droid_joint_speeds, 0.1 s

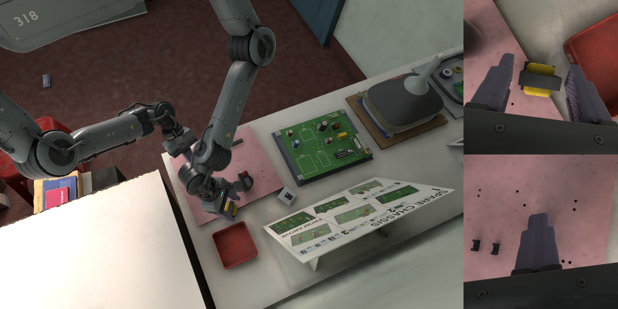R joints 32 -6 -133 71 23 -75 -76, 226 105 34, 64 11 -76, 16 -99 0, 0. L joints 26 20 -75 77 -17 -76 -52, 420 122 51, 36 32 -88, 66 -75 0, 57. Torso joints 613. Base. Camera 644 -26 970, -37 24 -90, 56 83 0

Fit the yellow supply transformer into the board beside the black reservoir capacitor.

[-0.08, -0.04, 0.09, -0.13, -0.10, 0.02, -0.04, 1.00, 0.05, -0.03, -0.15, -0.14, 0.06, 0.13, -0.01, 0.82, 0.000, 0.000, 0.000, 0.00]
